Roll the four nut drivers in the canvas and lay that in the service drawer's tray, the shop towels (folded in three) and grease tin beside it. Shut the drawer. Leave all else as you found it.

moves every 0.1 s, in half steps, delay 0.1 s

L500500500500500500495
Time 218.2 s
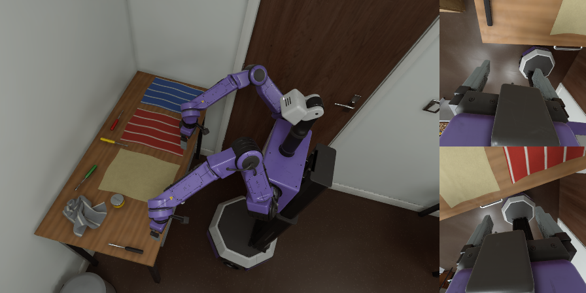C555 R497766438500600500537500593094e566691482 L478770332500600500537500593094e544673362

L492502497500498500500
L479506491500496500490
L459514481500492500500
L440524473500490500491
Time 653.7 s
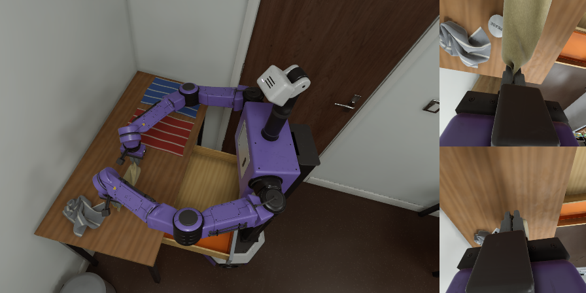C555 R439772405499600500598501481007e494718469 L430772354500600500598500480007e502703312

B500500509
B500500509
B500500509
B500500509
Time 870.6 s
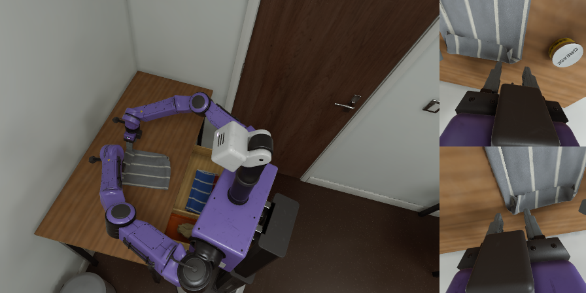C555 R424794444485599495485493401047e509705443 L414794401488599510483508402046e448716320

R519484508507468495500 L518484484499468494500
R522486507507464495500 L521484483498462493500
R519490505505470497500 L518490484497468495500
R512494501504482498500 L512494491
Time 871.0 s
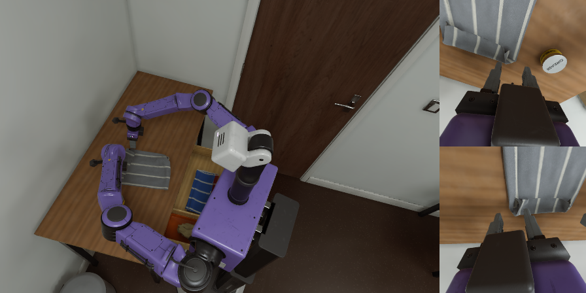C555 R428791446489599497504497400047e510703444 L417791398490599507503507400046e446714317

R504498501501492498500
L501500498500498500500
hold
hold
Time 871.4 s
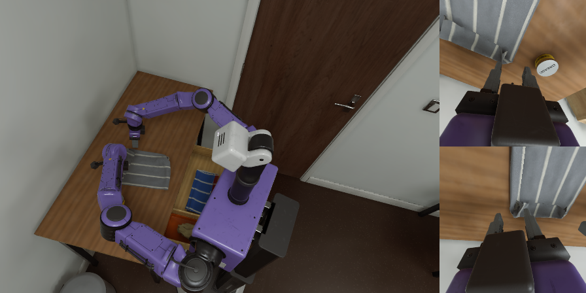C555 R429791446490599498512499401047e511702445 L419791397491599505511506401046e446712316

hold
R512496501503486500500 L509494495500486497500
R520492503505472497500 L516490490499472494500
R526488503507460495500e511478506 L522488484499460494500
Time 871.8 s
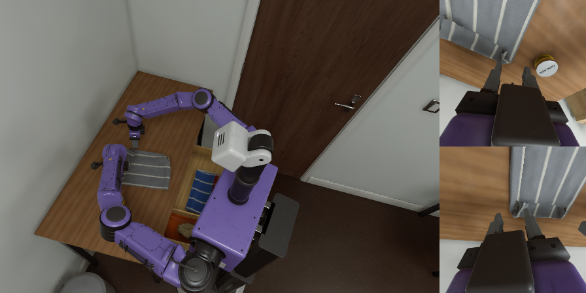C555 R429790446491600498514499401047e511701445 L419791396491599505514506401046e446712316

R526488503507458495500e509478505 L527488485499458494500
R524490501507458495500 L527490485499458494500
R524490501505460497500 L527492488499460494500
R522492497505462497500 L525494491499462494500
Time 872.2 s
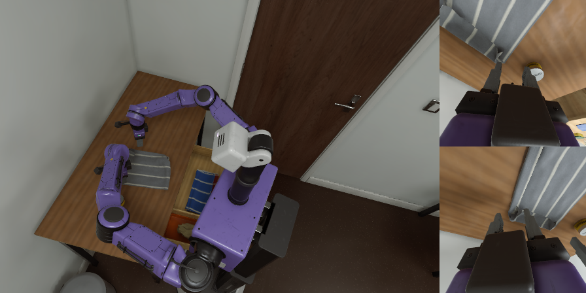C555 R434789447494600500539503408047e513698446 L424788394493600503539505408046e444708314

R522494497504466498500 L525494494499464494500e498492496
R521496496504466498500 L525492494500466497500
R521494496502468497500 L525494494500466497500
R521494493502466497500 L525494494500466497500
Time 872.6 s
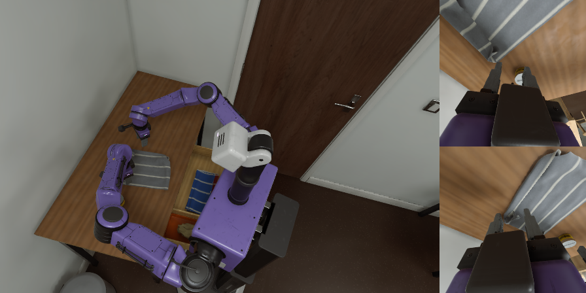C555 R438787447495600502559504419047e516695448 L428787393496600501559504419046e444706313

R522494494502468497500 L524494496500466497500
R521496496502466497500 L527496495500468497500
R522496494500466497500 L528496497500468497500
R523496493500466497500 L528496497500466497500
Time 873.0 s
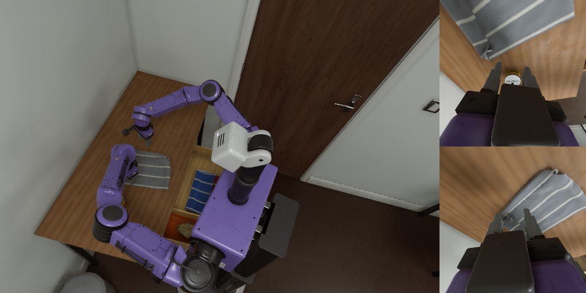C555 R442786446496600502575505434047e519693450 L433786392497600500575503434046e444703313

R523496493500468497500 L527496498500466497500e502490501
R523496493500466497500 L528496499500466497500
R523496493500466497500 L528496499500466497500
R525498491500466497500 L528496499500466497500
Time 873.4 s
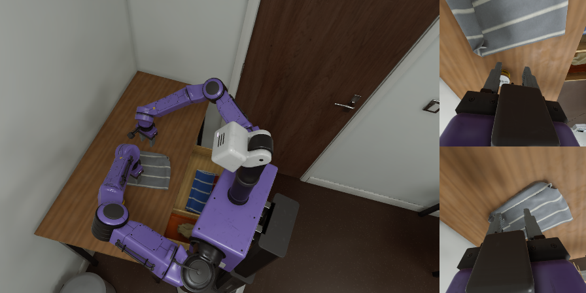C555 R446786444497600502587503451047e521692451 L438786391498600500587501451046e444700313

R525498491500466497500 L529496502501466498500
R522498492500468497500 L529498502501468498500
R522498492498470496500 L527500501501472498500
R517498491498476496500 L522498502501476498500e502494501
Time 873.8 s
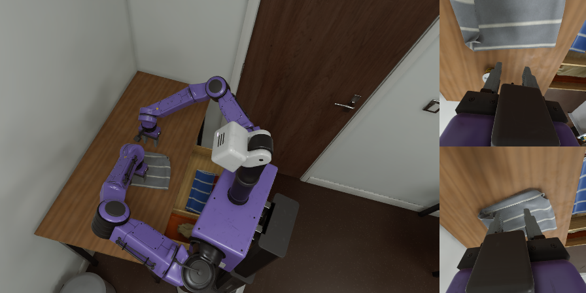C555 R450785443498600501596502471047e524691453 L443785392499600500596501471046e446697315

R513498493500480497500 L517498501500480500500
R509500495500486500500 L512500501498486499500
R507500498500492500500 L509500502500492500500
hold
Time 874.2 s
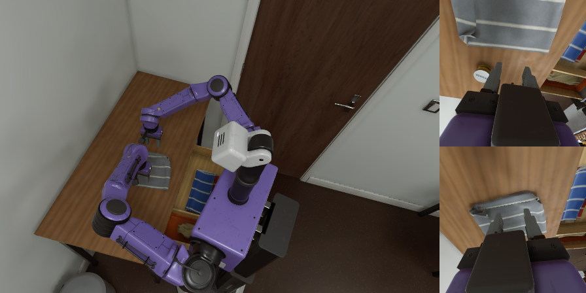C555 R453785442500600500599500484047e526690453 L446785392500600500599500484046e446696315

L503500500
hold
hold
hold
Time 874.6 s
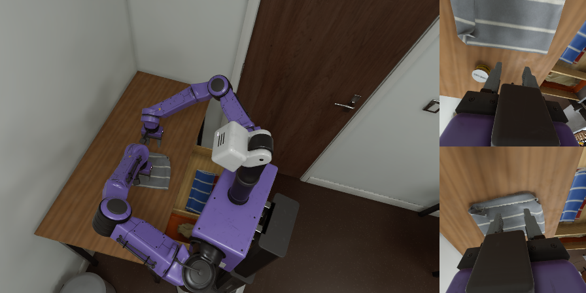C555 R453785442500600500599500485047e526690454 L447785392500600500599500486046e446695315

R501500498
L501500496
R501500498503504500500 L501500493
R501500496503506500497 L501500488
R502500494506510499500 L501498486
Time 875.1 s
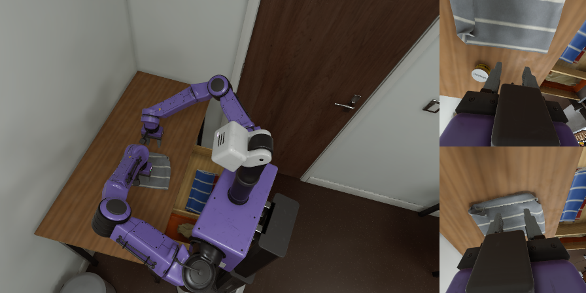C555 R453785442500600501599500484047e526690453 L447785391500600500599500486046e446695315

R502502494506512499500 L502498481
R502502494507514501500 L502498478498498499500
R503502492508516499500 L503500474
R503502492510520500500 L503500470
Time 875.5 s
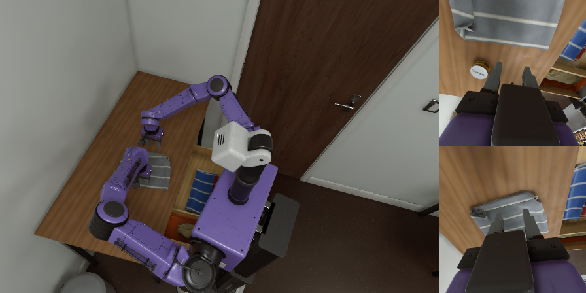C555 R454786441500600505597501477044e525689453 L447785388500600500599500486046e445694313

R505504491512522501497 L503500467
R505504491513524503500 L503500464
R504504488513524503500 L503500464
R505504491513526503500 L503500464e489494469
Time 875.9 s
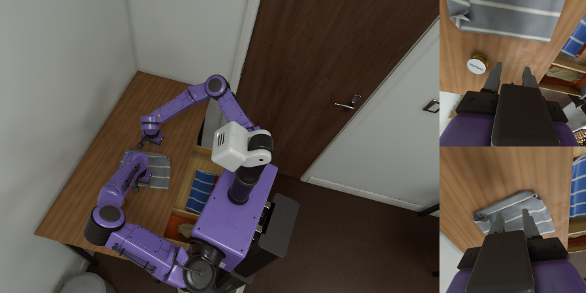C555 R455786439501599512593504463041e523687451 L448785382500600500599500487046e444691308

R505506491513526503500 L502500466
R505506491515526504500 L503500467500498500500
R503508490515524504497 L503500467
R505508491515524504500 L505498468
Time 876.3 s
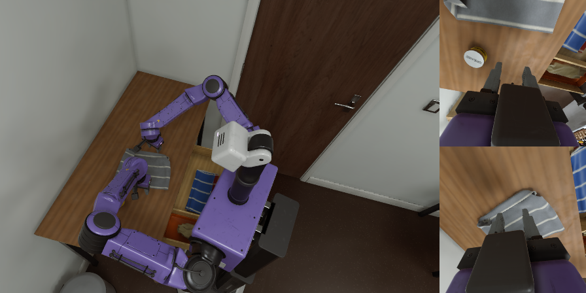C555 R455787437501598520586509449039e520686449 L448785376500600500599500487046e442690303

R505508491513526505500 L503500470
R503506492515526507500 L502500471
R503508492515524507500 L501500473
R505508491515524507500 L501500476500498500500
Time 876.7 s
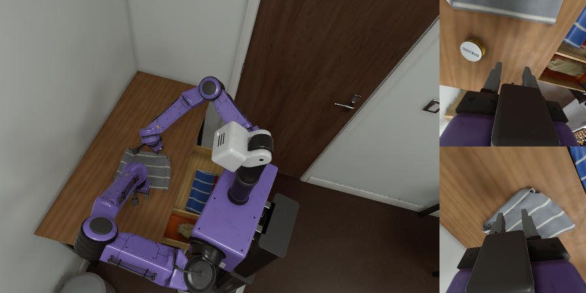C555 R456789436502596529576517437038e517685446 L449785370500600500599500487046e441688299

R506508492515524507497 L500500477
R506508492515524507500 L500500477
R505508494517524508500 L499500479e496502479
R503510492517526511500 L502500478498498499500
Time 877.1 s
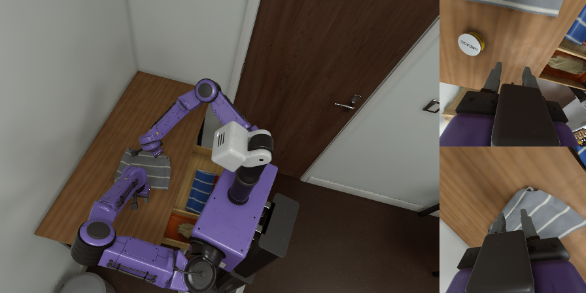C555 R457790434503593537565527429035e513685442 L449785366500600500599500488046e441686295

R502510494520528513500 L500500480
R502510494522528514500e471502469 L500498480
R504510495522528517500e469502465 L500500480
R504508495516518512500
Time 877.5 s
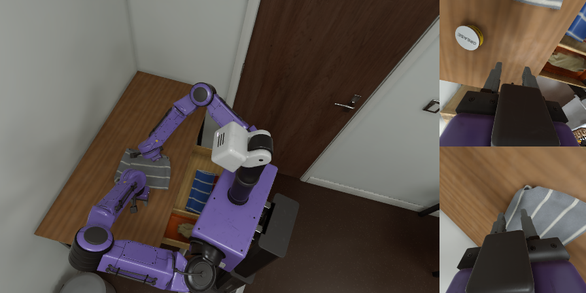C555 R457792433503588548549541423035e509686438 L449785362500600500599500489046e440686292

hold
R501500498502502501500
hold
R500500500
